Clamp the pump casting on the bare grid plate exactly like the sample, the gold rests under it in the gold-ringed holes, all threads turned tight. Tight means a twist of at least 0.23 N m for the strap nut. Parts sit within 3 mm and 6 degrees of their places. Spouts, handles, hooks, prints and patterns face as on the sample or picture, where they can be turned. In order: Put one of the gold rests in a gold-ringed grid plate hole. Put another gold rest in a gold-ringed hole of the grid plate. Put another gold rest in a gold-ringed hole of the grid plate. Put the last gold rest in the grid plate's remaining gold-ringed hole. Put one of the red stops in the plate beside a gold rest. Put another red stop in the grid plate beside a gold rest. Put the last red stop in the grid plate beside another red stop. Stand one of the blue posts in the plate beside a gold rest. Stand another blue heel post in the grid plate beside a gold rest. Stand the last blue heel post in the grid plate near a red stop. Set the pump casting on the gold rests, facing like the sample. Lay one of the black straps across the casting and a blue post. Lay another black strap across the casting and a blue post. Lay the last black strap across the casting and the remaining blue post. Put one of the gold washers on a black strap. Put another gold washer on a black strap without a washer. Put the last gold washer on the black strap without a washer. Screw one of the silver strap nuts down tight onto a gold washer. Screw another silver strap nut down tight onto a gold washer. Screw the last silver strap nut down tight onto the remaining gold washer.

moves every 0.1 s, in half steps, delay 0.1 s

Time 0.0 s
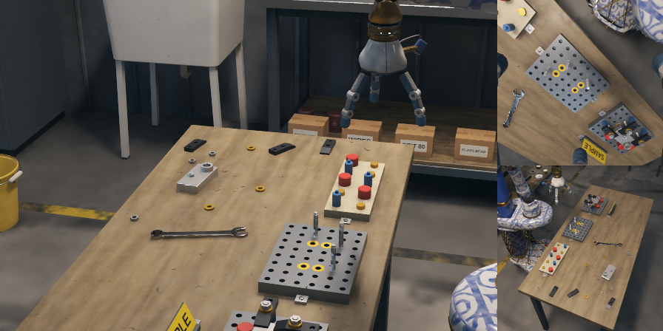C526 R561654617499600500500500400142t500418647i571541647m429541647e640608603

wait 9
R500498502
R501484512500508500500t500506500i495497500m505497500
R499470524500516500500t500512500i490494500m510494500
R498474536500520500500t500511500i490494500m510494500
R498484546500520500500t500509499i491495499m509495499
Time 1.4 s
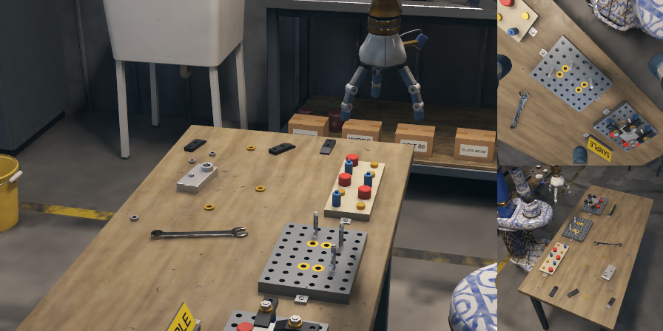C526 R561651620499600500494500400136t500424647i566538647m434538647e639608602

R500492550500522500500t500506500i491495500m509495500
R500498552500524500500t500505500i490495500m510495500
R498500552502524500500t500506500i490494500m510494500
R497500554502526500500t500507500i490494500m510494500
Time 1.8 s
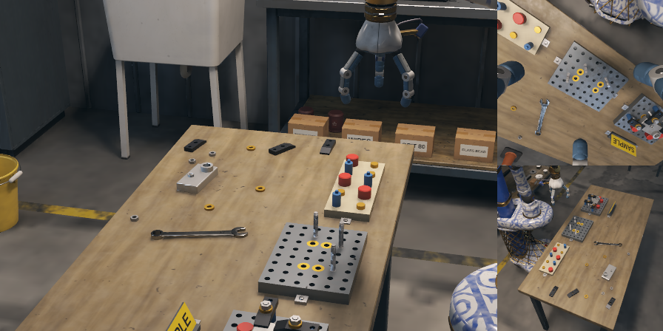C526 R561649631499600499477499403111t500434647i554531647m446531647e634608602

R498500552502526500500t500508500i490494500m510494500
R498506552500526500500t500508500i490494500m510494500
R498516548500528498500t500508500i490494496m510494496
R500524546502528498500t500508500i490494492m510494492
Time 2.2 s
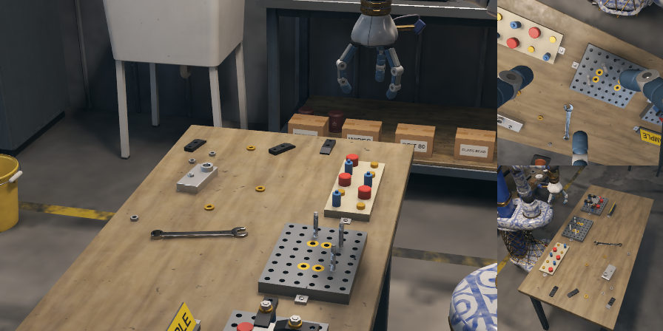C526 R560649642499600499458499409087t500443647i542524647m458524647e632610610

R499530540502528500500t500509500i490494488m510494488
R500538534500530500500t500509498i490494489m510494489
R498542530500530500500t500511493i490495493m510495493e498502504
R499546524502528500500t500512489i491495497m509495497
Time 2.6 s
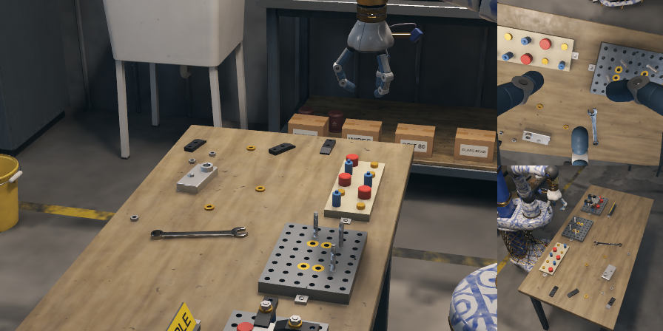C526 R560656652500600499439499421059t500454646i529517636m471517636e630613615

R500548518502528500500t500512488i495497499m505497499
R500548518500530500500t500511492i496497500m504497500
R500548516500530500500t500508496
R500550514502530500500t500507499
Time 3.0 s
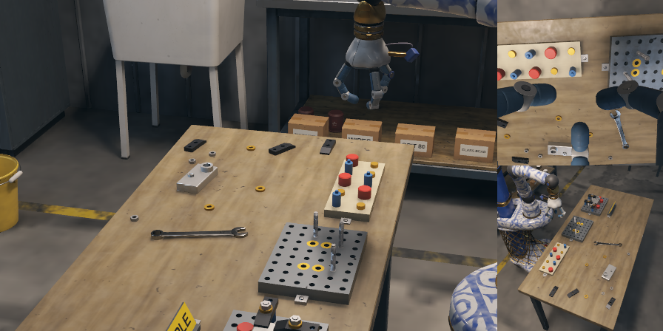C526 R560667656500600499423500437037t500469634i521512633m479512633e630613616

R501550510502530500500t500505500
R501550510500530500500t500495502i496498498m504498498
R501550510500528500500t500503500i499500500m501500500
R499550508502528500500
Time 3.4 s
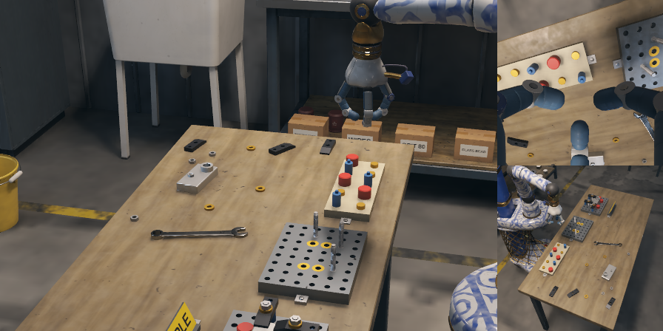C526 R560678659500600500410500456030t500475633i519511633m481511633e630614618

R500552504502528500500e494502499
R500552504500528502500i501501500m499501500e494502501
R500550504500528502500
R500550504500526500500
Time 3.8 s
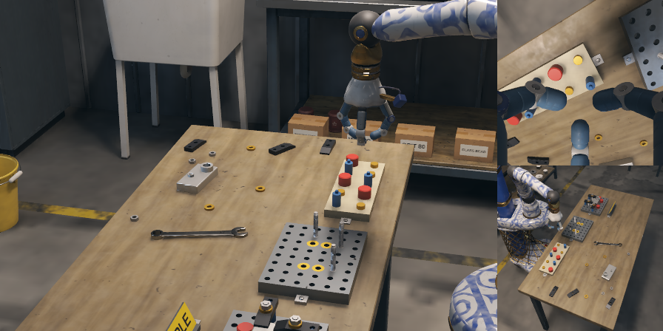C526 R560690661500600500403500477028t500478633i519511633m481511633e629615619

R500552504502526500500
R500552504502524500500
R502552502500524500500
R500552502500522500500
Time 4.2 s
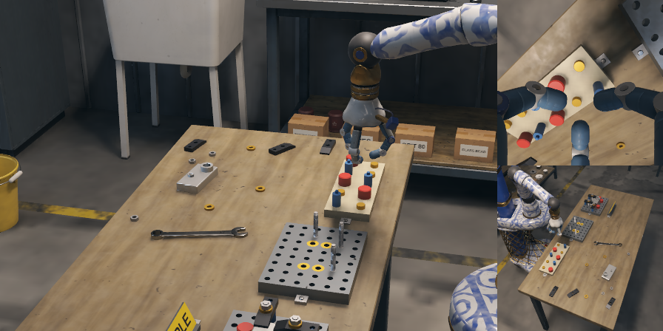C526 R560701662500600500400500496029t500478633i519511632m481511632e628617622

R500550500502522500500e499514522
R500550500502520500500
R500548500500516500500
R500544500500512500500e503520527
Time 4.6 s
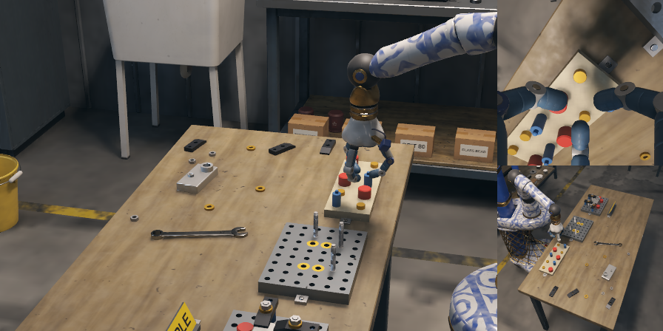C526 R560713662500600500401500513029t500478633i519511632m481511632e627620627

R500526500
hold
hold
hold
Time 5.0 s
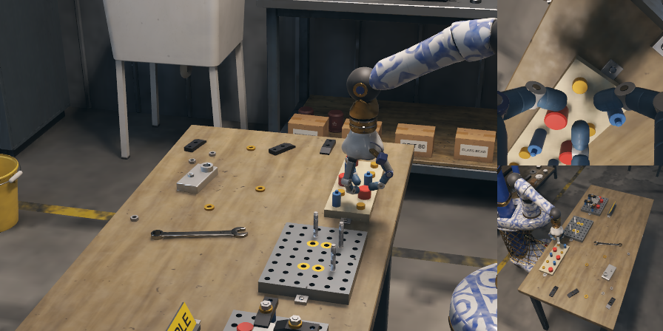C526 R560719662500600500402500519029t500478633i519511632m481511632e627622631

R500508504
R499518508
R499532506500500502500
R500542500
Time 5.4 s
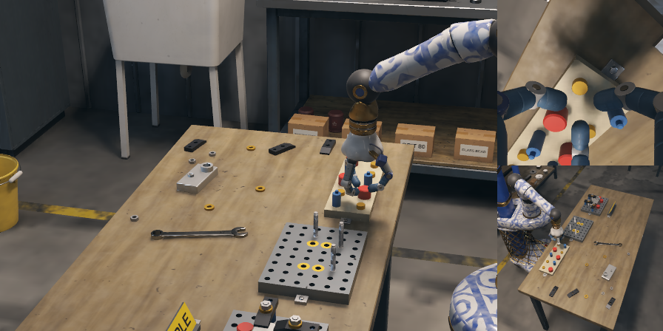C526 R560721663500600500402500519029t500478633i519511632m481511632e627624632

R500544500
R500538500
R500528500e502518520
R500516500e506516519
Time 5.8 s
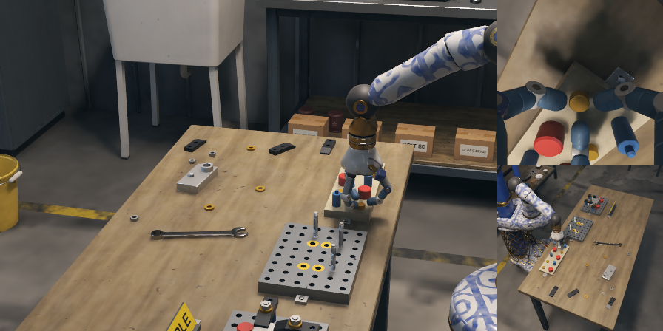C526 R560730663499600500402500519029t500478633i519511632m481511632e625627636

hold
hold
hold
Rt500504500i496498500m504498500
hold
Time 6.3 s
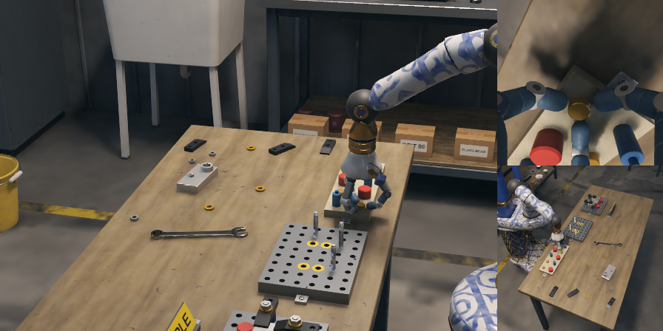C526 R560732663499600500402499519028t500478632i519511632m481511632e626629638

hold
R500502500t500503501i497498501m503498501
Rt500503501i497498501m503498501
Rt500498501i497498501m503498501
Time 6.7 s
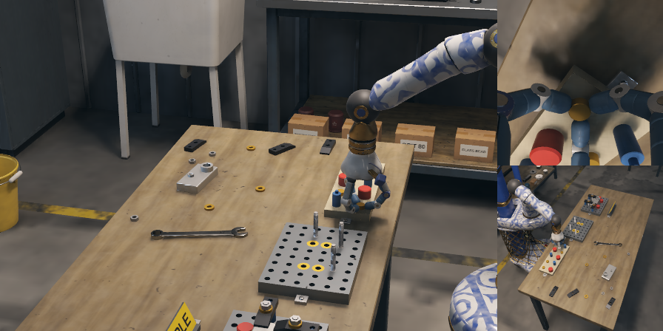C526 R560732663499600500402499519019t500483632i515509632m485509632e626629638

Ri501500500m504497500
Rt500501499i498498499m502499499
Rt500506497i494497496m505497496
Rt500509495i490494493m508496493
Rt500509495i490494493m509495493
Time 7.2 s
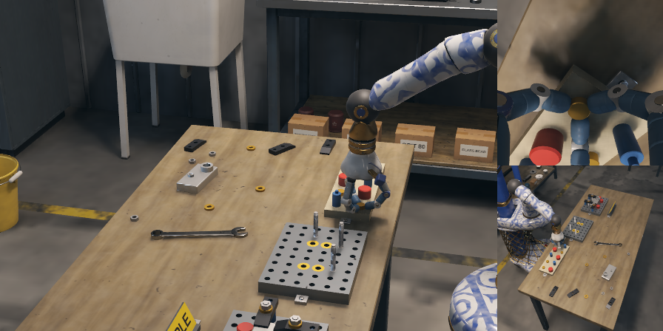C526 R560732663499600500402499519016t500482632i514508632m487507632e626629638

Rt500508496m508495494
Rm508495495
hold
hold
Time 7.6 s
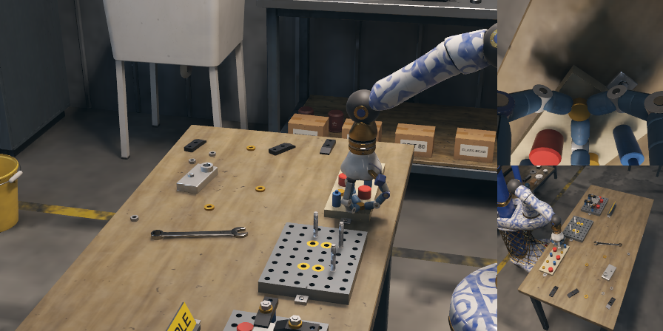C526 R560732663499600500402499519015t500484631i513508631m488507631e626629638

R500490500
R500478500
R500464500
R500452500
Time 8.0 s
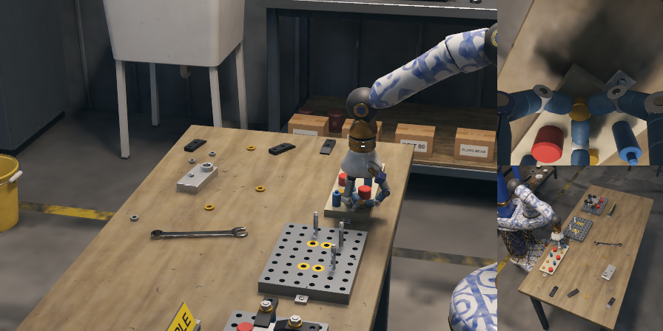C526 R560730663499600500402499519015t500484632i513508631m488507631e627628637

R498434498500508500500
R493420489500516500500
R479420461500530500500
R464432433500542498500
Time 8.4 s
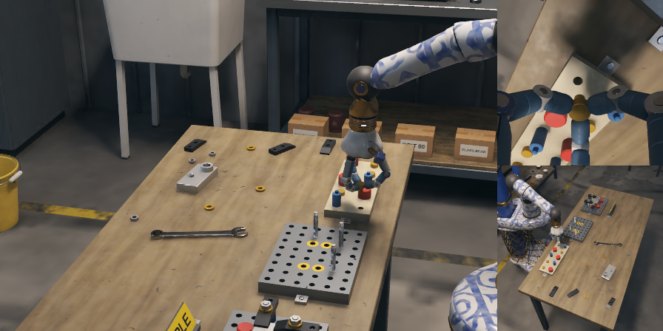C526 R559716662499600500403499525015t500484632i513508631m488507631e629623631

R448456411500550498500
R440480396500556500500e458476448
R439494390500558502500e454482452
R441502392500554502500e454490462
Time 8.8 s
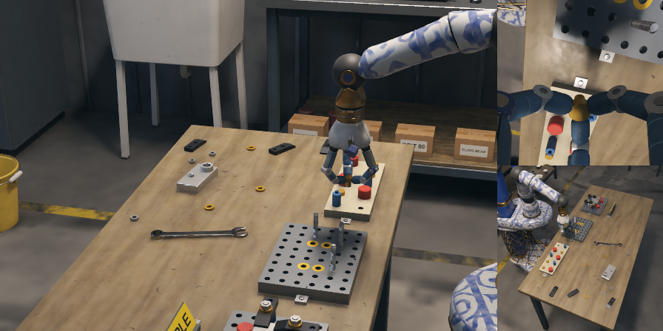C526 R549706643500600501419500558015t500484632i513508631m488507631e622616620

R449516409498544502500e456500479
R460532431498534500500
R479552461500522500500e470520518
R492568485500510502500e478526534
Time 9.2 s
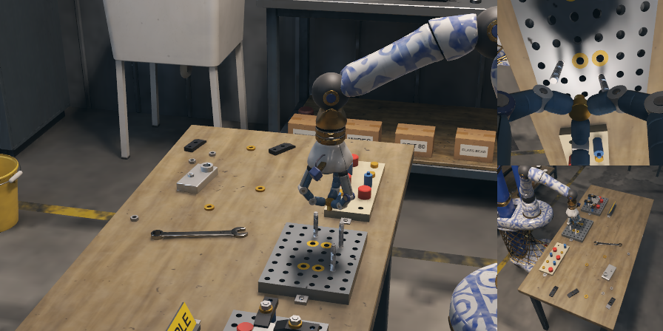C526 R538709623500600500443500582015t500484632i513508631m488507631e612615614

R498568498
R500558500
R500534500t500507496i491492493
hold
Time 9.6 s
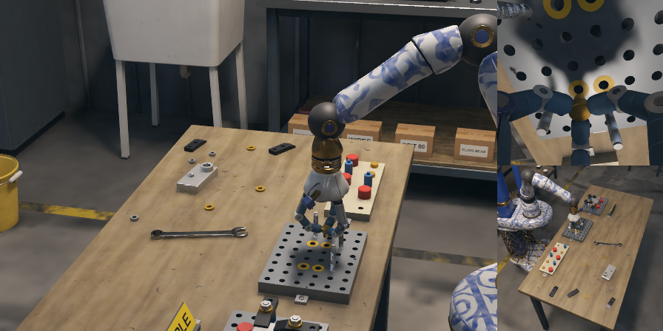C526 R536724621500600500447500585015t500484632i513508631m488507631e607621620

hold
hold
R504506502498500502500
R506510503495500505500
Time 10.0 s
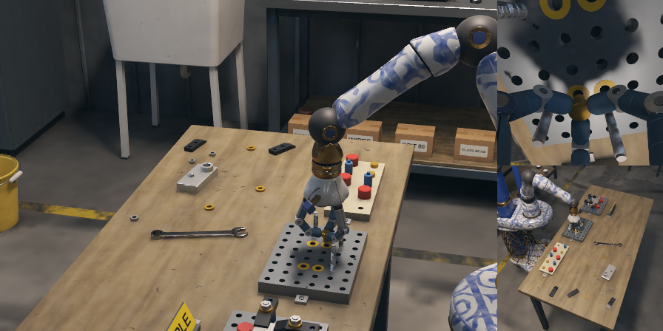C526 R536725621500600500447500585014t500484632i513508631m488507631e607621621

R504510502
R502506500
R500506500
R500508500
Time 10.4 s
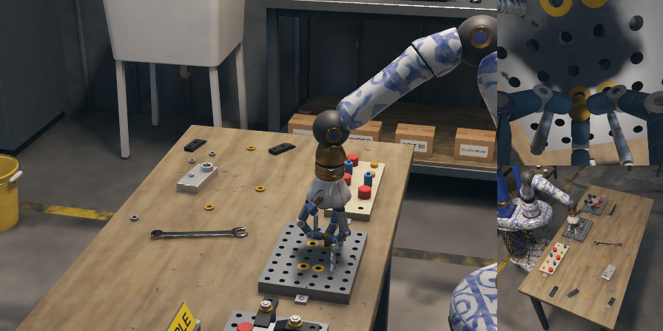C526 R537727621497600498447500585014t500484632i513508631m488507631e608621622

R500510500
R500510500
R500508500e498510514
R500508500e502512518
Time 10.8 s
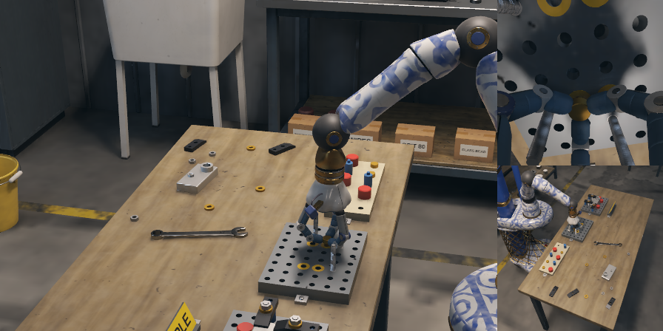C526 R537729621497600498447500585014t500484632i513508631m488507631e607622623

hold
hold
hold
Rt500504498i495496497m504497497
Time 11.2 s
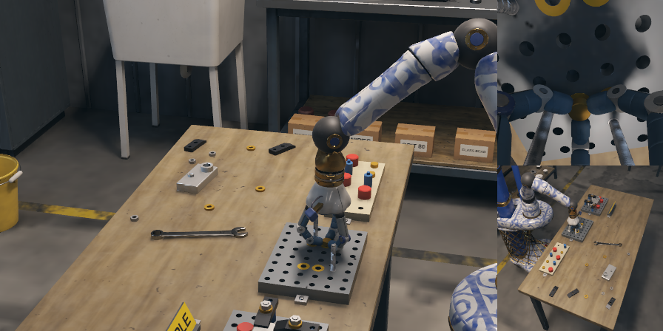C526 R537730621497600498447500585014t500484632i514508631m488507631e608624625

Rt500500499i499500500m501500500
Rt500499500i501500500m499500500
Rt500498500i501501500m499501500
Rt500498500i502501500m498501500
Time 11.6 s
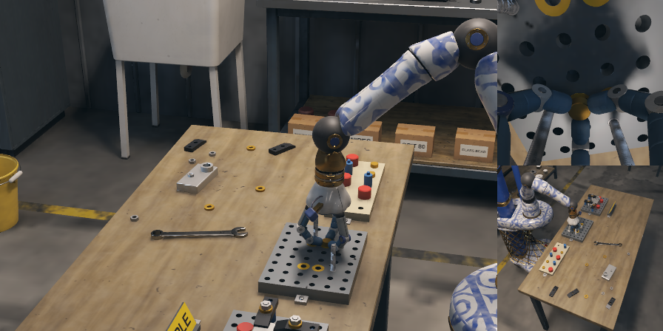C526 R537730621497600498447500585017t500482632i514508632m487508632e608624625

Rt500497499i502501499m498501499
Ri503501499m497501499
Rt500499500i502501500m497502500
Rt500499501m497502501
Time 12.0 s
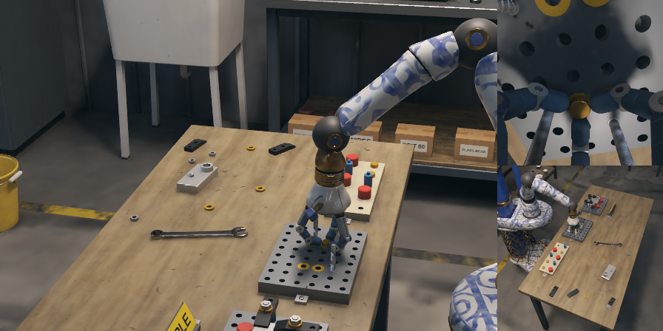C526 R537730621497600498447500585022t500480631i516509632m485509631e608624625

Ri501501501
Rm498501501
hold
hold
R500492500
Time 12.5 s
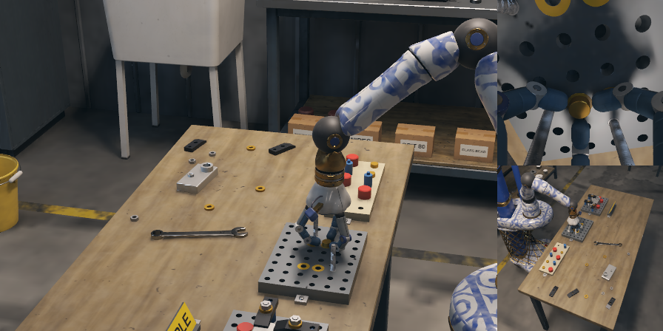C526 R537730621497600498447500585026t500478632i518510632m482511632e608624625

R500480500
R500452500
R500424500
R500412500
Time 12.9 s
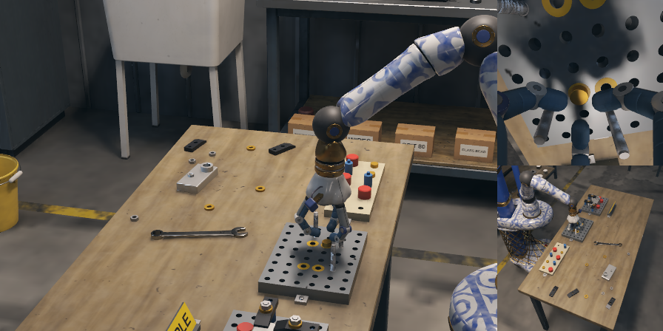C526 R537722621497600498447500585026t500478632i518510632m482511632e610622624

R500412500
R500412500
R500412500
R500412500
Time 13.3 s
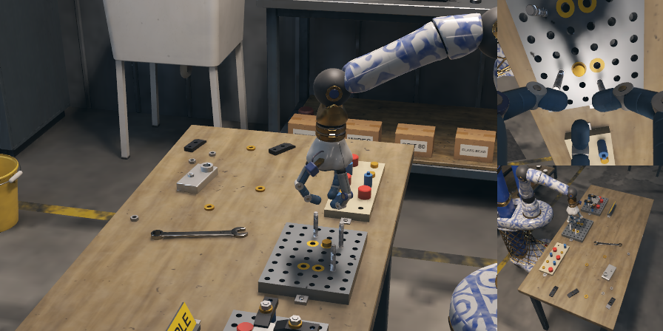C526 R537703621497600498447500585027t500478632i518511632m482511632e616616618

R500418500e509484475
R500448500e502490482
hold
hold
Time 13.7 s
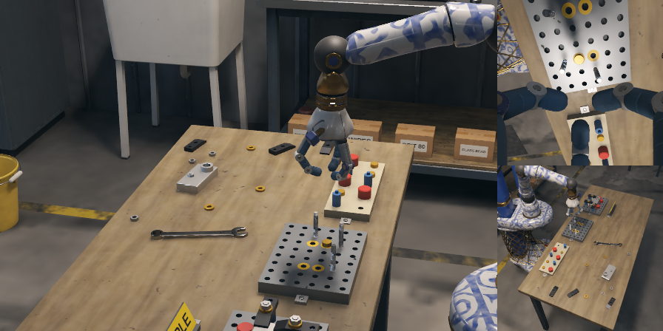C526 R537689621497600498447500585027t500478632i518511632m482511632e619613613

hold
R500500500
R500496502
R502486502500498502500
R503472504501496506500
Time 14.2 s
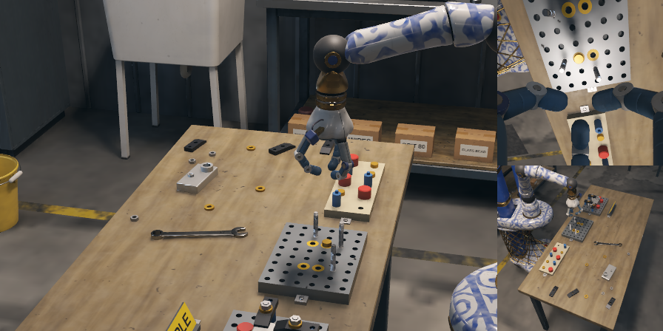C526 R537688621497600498446500584027t500478632i518511632m482511632e619613613

R505460507503496510500
R507448507503494510500
R511440507504492513500
R512434503506490513500e533482458
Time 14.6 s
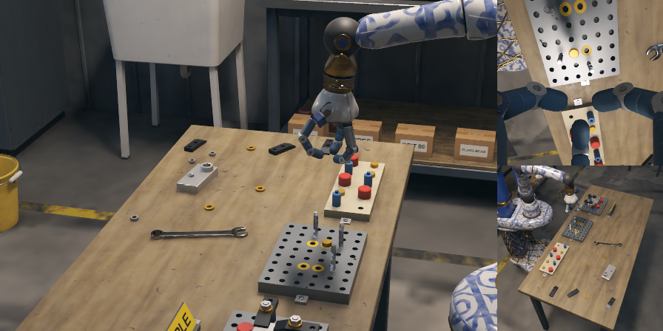C526 R538679623489599500443494582027t500478632i518511632m482511632e624610608

R510434497511486511500e528484453
R509438495513484510500e521484442
R505444491513484508500e510486433
R500456486514482504500e494488431
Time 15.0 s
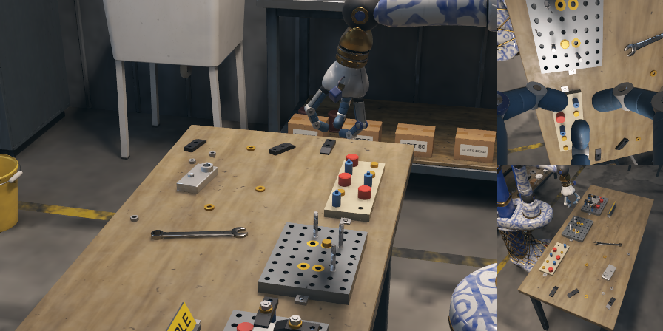C526 R540664622480598507436482574027t500478632i518511632m482511632e630606597

R492474485514480498500e480494431
R486490486513478494500e466498433
R479508487509478491500e453504442
R475528493505478489500e443508453
